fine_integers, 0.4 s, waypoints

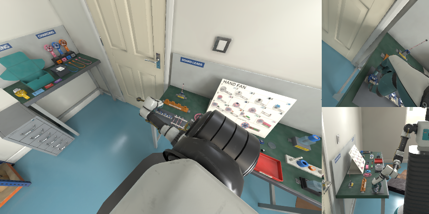R 427 -428 822, 0 2 -100, 31 -95 -2, 14, tips 15 25 125, 15 67 125, 6 43 70, -10 40 63, -21 40 57. Base. Head -48 52. Camera 41 -60 1540, 41 -46 -79, -74 -67 0
42726,-42849,82230,-30825,-4867,26,1443,1500,2539,12455,1527,6650,12504,636,4314,7048,-962,4046,6263,-2100,3991,5678,0,0,0,-8376,9076

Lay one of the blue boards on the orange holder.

42719,-42820,82790,-30829,-4868,28,1108,1502,2812,12416,1526,6533,12529,630,4310,7033,-970,4047,6299,-2059,4001,5700,2,2,0,-8371,9076
